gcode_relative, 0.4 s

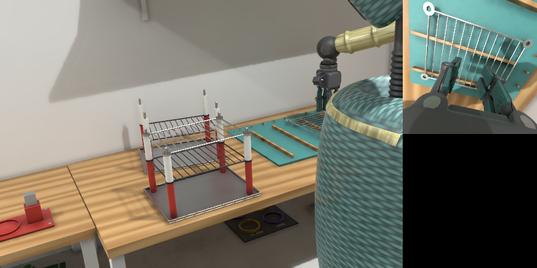R 661 -512 91, 0 0 -100, 98 -19 0, 47. Base. Camera -431 775 651, 78 -51 -36, -57 -82 -8

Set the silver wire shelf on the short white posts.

G91 G1 X0.6 Y0.5 Z-39.7
